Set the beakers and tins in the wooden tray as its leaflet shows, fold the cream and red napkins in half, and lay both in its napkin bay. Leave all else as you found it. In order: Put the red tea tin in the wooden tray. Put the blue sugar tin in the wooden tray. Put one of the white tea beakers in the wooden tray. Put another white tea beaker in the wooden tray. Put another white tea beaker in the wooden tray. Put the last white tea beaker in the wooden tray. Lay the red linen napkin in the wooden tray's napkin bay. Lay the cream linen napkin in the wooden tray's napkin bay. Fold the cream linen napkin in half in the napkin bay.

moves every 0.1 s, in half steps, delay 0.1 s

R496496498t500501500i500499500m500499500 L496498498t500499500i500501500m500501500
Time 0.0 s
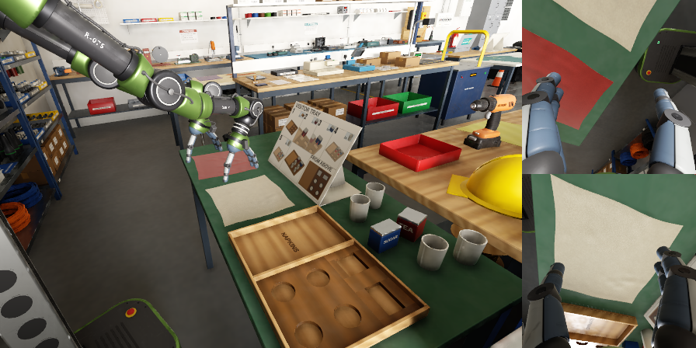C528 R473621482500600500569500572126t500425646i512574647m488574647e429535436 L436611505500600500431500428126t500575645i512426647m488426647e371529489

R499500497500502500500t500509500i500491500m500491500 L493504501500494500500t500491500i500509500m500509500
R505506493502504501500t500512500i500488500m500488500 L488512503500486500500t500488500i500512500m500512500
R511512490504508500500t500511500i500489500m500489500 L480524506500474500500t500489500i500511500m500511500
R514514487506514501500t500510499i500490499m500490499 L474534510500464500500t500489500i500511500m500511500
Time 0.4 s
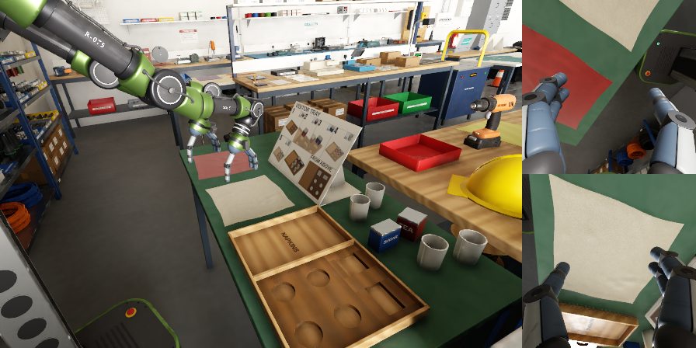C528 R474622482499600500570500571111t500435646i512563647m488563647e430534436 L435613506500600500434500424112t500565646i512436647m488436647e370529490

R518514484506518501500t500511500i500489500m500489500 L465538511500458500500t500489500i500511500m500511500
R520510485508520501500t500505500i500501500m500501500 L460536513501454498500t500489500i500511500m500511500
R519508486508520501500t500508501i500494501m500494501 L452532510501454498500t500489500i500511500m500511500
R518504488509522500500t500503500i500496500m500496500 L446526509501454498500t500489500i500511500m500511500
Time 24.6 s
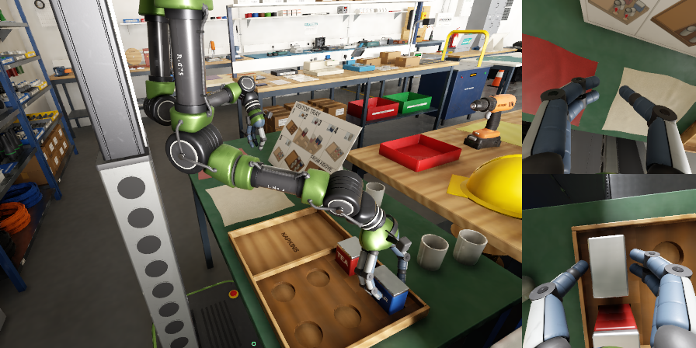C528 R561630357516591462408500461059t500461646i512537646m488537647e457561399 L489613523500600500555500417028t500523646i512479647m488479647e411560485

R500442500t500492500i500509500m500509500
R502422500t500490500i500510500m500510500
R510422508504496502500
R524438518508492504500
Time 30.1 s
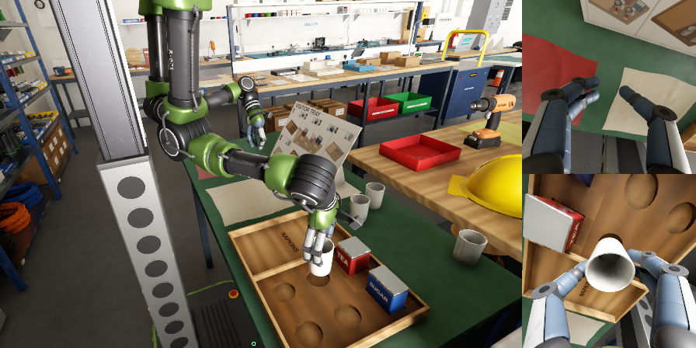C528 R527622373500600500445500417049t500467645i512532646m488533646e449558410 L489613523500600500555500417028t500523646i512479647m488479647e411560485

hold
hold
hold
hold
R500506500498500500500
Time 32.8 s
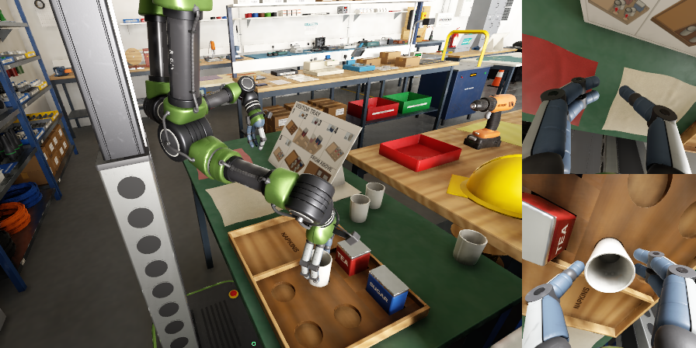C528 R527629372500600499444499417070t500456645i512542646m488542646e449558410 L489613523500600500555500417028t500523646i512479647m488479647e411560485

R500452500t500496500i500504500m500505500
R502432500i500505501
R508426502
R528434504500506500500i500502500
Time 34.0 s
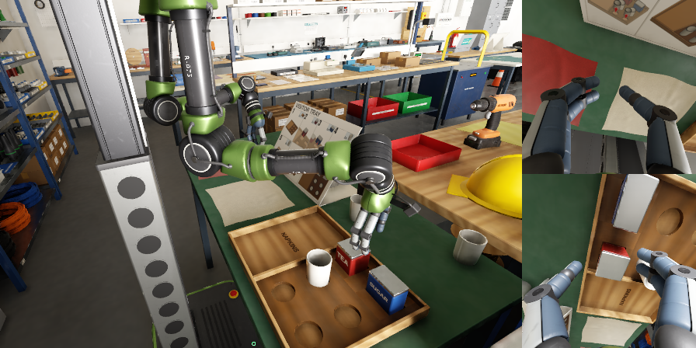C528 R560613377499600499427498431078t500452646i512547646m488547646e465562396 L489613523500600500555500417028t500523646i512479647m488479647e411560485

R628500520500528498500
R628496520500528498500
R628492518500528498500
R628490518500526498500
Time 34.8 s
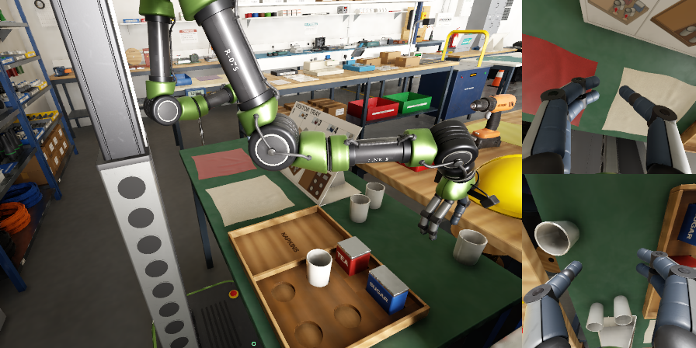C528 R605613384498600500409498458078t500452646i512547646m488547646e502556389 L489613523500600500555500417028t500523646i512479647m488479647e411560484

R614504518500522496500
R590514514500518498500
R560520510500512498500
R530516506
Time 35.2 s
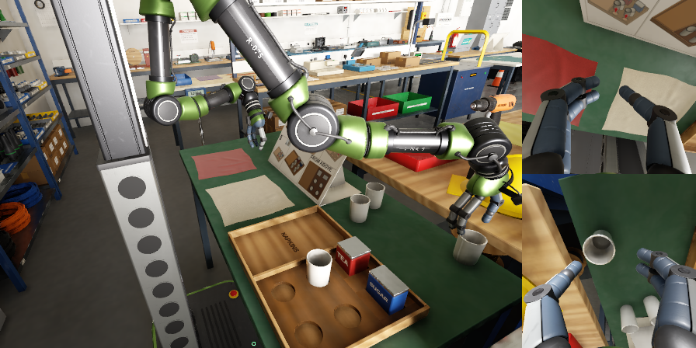C528 R624614387499600500405499470078t500452646i512547646m488547646e521546389 L489613523500600500555500417028t500523646i512479647m488479647e411560484

R510508502500504498500
hold
hold
hold
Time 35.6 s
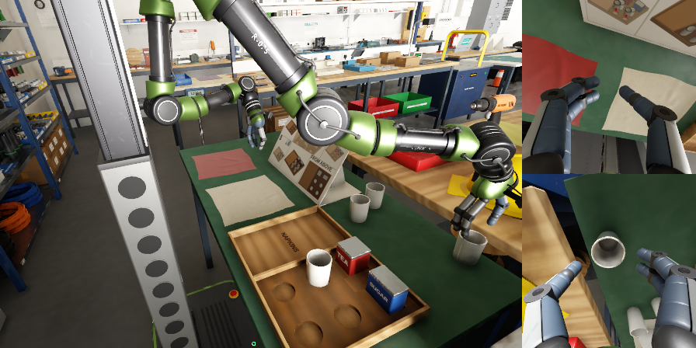C528 R627616387499600500404500472078t500452646i512547646m488547646e525543390 L489613523500600500555500417028t500523646i512479647m488479647e411560484

R498518500
R500538498t500504500i500496500m500495500
R500554498498498498500t500512500i500488500m500487500
R500556496t500512500i500488500
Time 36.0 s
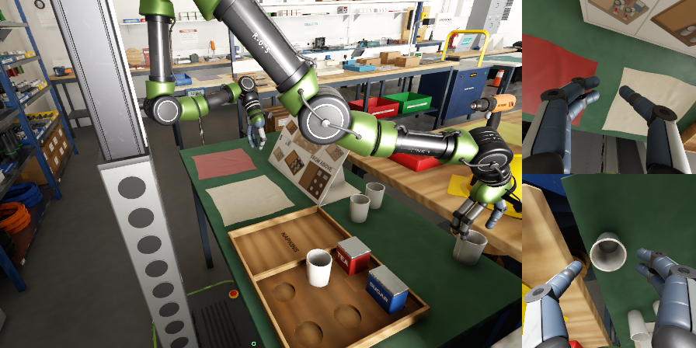C528 R627620387500600500404500472074t500454646i512545646m488545646e526542390 L489613523500600500555500417028t500523646i512479647m488479647e411560484

R496554498t500512500i500488500m500488500
R496544500t500503500i500498500m500498500
R496528500t500510498i500493499m500493499
Rt500520495i500486497m500485497
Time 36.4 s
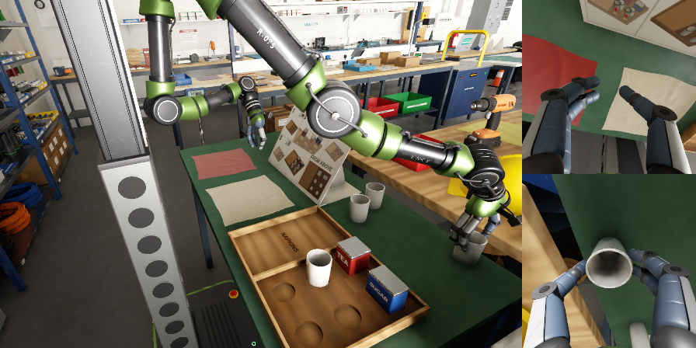C528 R627629387500600499404500471054t500464646i512535647m488534646e530539389 L489613523500600500555500417028t500523646i512479647m488479647e411560484

Rt500525492i500481496m500480496
Rt500523493i500481496
Rt500525492i500478495m500478495
Rt500524493m500477495
hold
R496496500
R496478500
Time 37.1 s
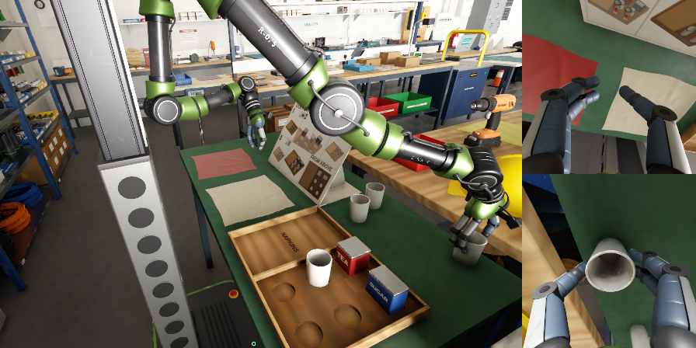C528 R627630387500600499404500471049t500468644i512533646m488533646e532538389 L489613523500600500555500417028t500523646i512479647m488479647e411560484

R494456500
R480440492
R456436482
R424446468
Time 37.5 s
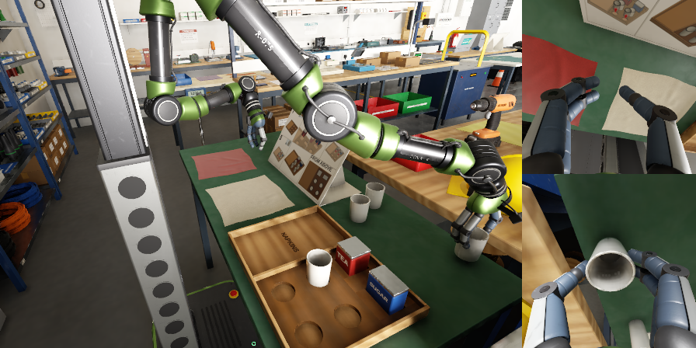C528 R627625386501600499404500471049t500467644i512533646m488533646e527542389 L489613523500600500555500417028t500523646i512479647m488479647e411560484

R400452458
R384462450
R380464448
R378466446
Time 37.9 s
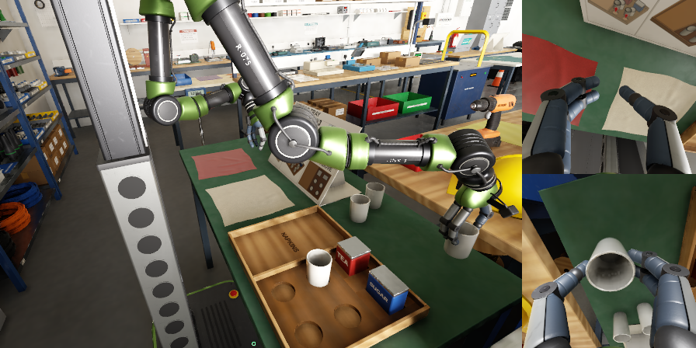C528 R612616380501600499404501471049t500468644i512533646m488533646e509553388 L489613523500600500555500417028t500523646i512479647m488479647e411560484

R378466448
R380462448
R380460448
R380458448
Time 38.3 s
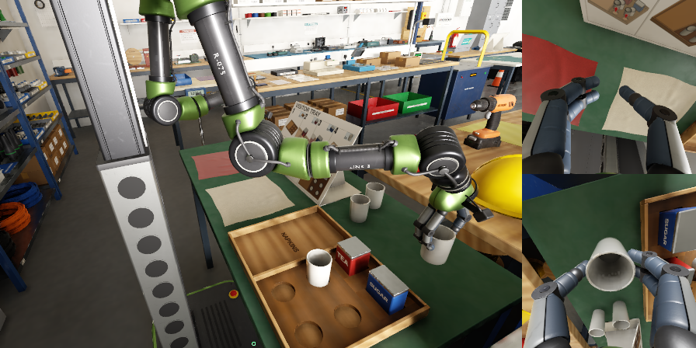C528 R591611371501600499404501471049t500468644i512533646m488533646e490559389 L489613523500600500555500417028t500523646i512479647m488479647e411560484

R380462446
R378470446
R378480444
R376494444
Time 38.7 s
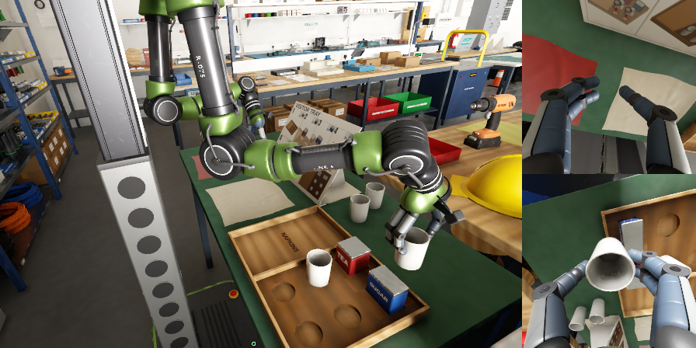C528 R571604361501600499404501471049t500468644i512533646m488533646e475562392 L489613523500600500555500417028t500523646i512479647m488479647e411560484

R378510446
R384534450498502502500
R394554454
R416572462
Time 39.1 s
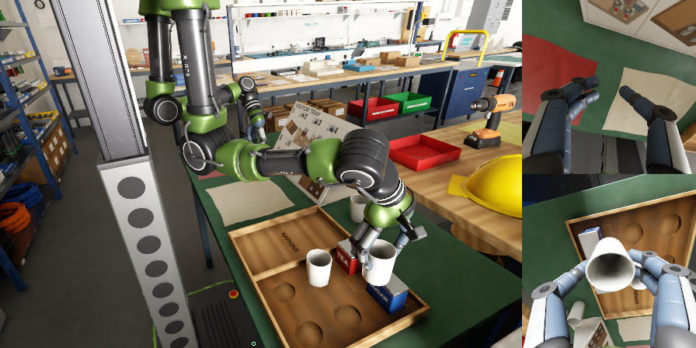C528 R550605352501600499404501471049t500468644i512533646m488533646e464562399 L489613523500600500555500417028t500523646i512479647m488479647e411560485

R440582472
R466580484
R482568492
R492542498
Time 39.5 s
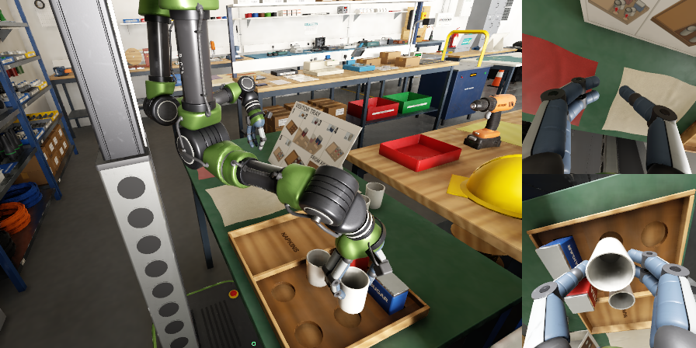C528 R538620346500600499404500472049t500468644i512533646m488533646e460561404 L489613523500600500555500417028t500523646i512479647m488479647e411560485

R496520500
hold
hold
hold
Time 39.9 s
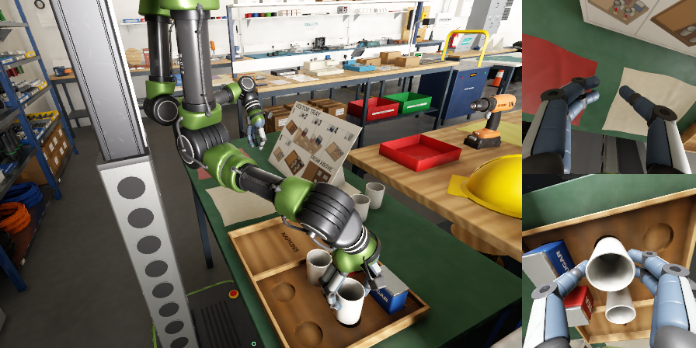C528 R537624346500600499404500472049t500468644i512533646m488533646e460561404 L489613523500600500555500417028t500523646i512479647m488479647e411560485

R502500500
R506502500502500500500
R506506500
R504510500
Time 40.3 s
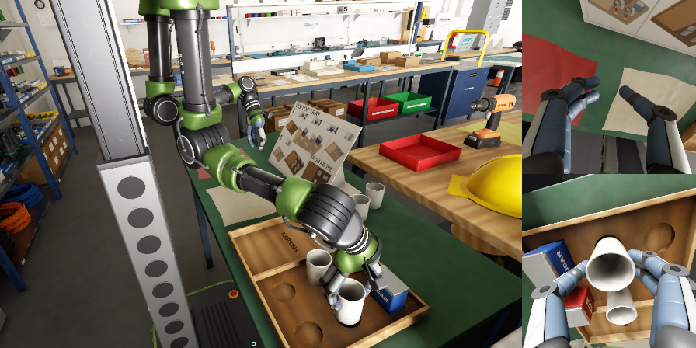C528 R538625346500600499404500472049t500468644i512533646m488533646e460561403 L489613523500600500555500417028t500523646i512479647m488479647e411560485

R500514502
R498516502
R498514500
R498510500
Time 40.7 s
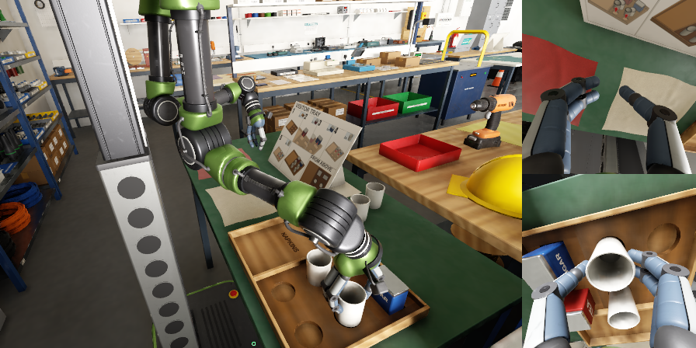C528 R538627346500600499404500472049t500468644i512533646m488533646e461561403 L489613523500600500555500417028t500523646i512479647m488479647e411560485

R498506500
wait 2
Rt500518496i500484497m500483496
Rt500506499i500494499m500494499
Rt500499500i500501500m500501500
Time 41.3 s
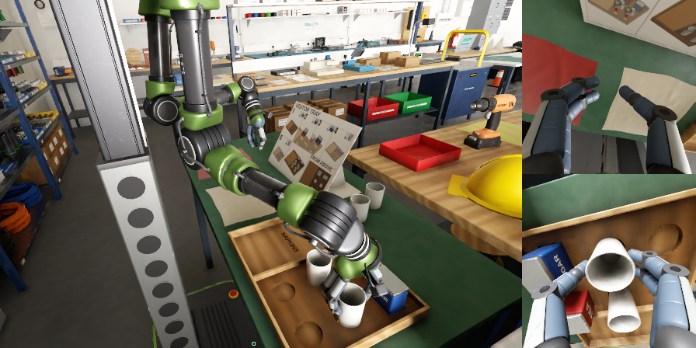C528 R538628346500600499404500472049t500467644i512533646m488533646e461561403 L489613523500600500555500417028t500523646i512479647m488479647e411560485

Rt500498500i500502500m500502500
Rt500498500i500503500m500503500
Rt500497500i500504500m500504500
Rt500491500i500509500m500508500
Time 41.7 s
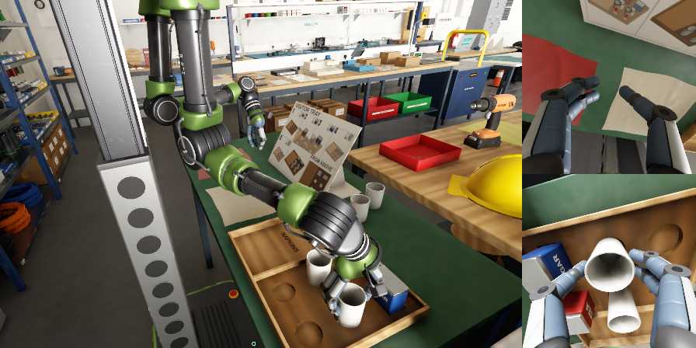C528 R538629346500600499404500472055t500464645i512536646m488536646e461561403 L489613523500600500555500417028t500523646i512479647m488479647e411560485

Ri500506500
hold
Rt500498500
Rt500500501
hold
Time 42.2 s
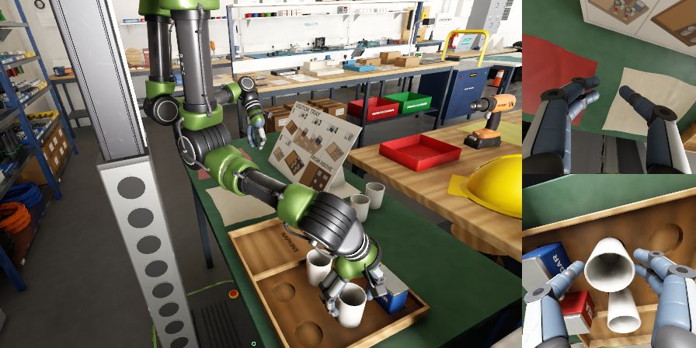C528 R538629346500600499404500472070t500456645i512542646m488543646e461561403 L489613523500600500555500417028t500523646i512479647m488479647e411560485

R498494500
R498474500
R498448500t500496500i500504500m500504500
R500430504500498500500t500495500i500505501
R502424512500496500500
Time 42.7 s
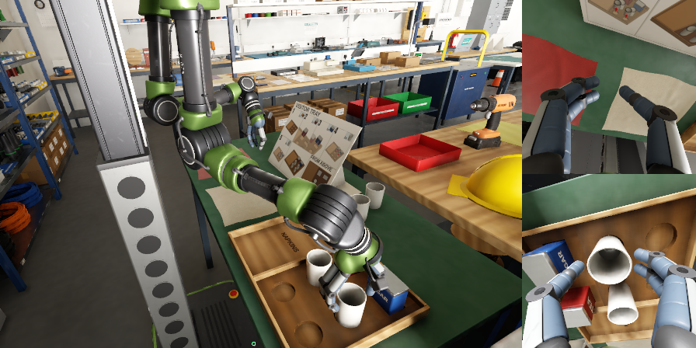C528 R538623346500600499404500472073t500454646i512544646m488545646e461561403 L489613523500600500555500417028t500523646i512479647m488479647e411560485

R510436534500490500500i500502500m500502500
R520452560500484500500
R532472590500476500500
R540488612500468500500
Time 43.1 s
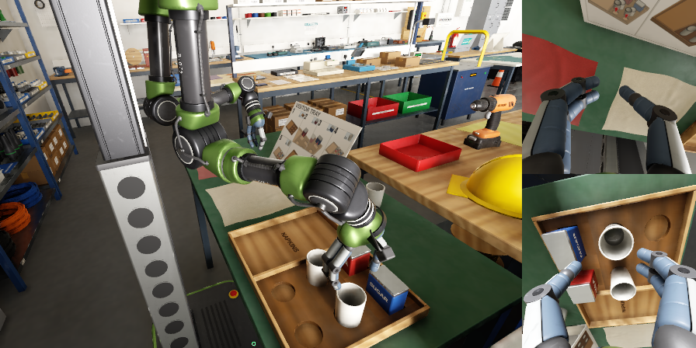C528 R541613353500600499406500466078t500451646i512547647m488547646e459561404 L489613523500600500555500417028t500523646i512479647m488479647e411560485

R544500624502464500500
R544506628502464500500
R544506628502464500500
R546506628502462500500
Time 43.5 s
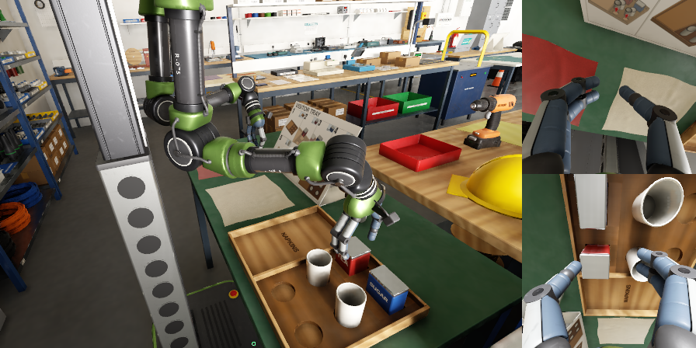C528 R548613374500600499415499447079t500451646i512547646m488547646e455560402 L489613523500600500555500417028t500523646i512479647m488479647e411560485

R546502628502462500500
R546498630502462500500
R546496630502462500500
R546492630502462498500
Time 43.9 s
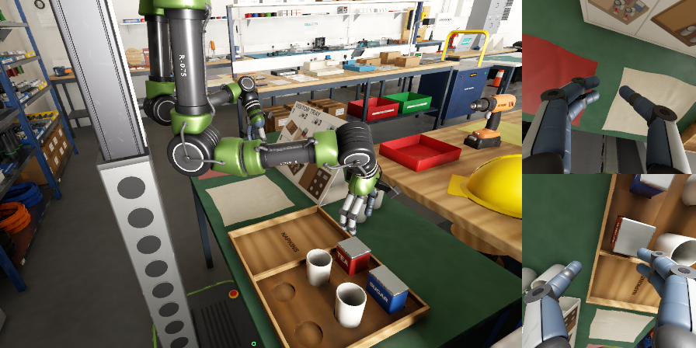C528 R557613399499600498431498428079t500451646i512547646m488547646e460561395 L489613523500600500555500417028t500523646i512479647m488479647e411560485

R546492630502462498500
R546492628504464500500
R544498626504466500500
R542506618502468500500
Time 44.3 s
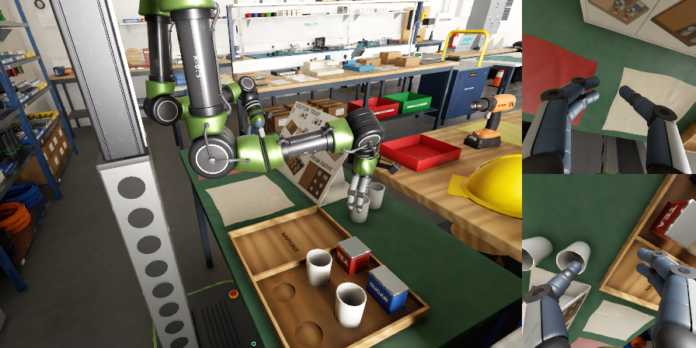C528 R564612418500600499446499416079t500451646i512547646m488547646e468562394 L489613523500600500555500417028t500523646i512479647m488479647e411560485

R532516594502474500500
R522522564502482500500
R510518532
R504510512502496498500
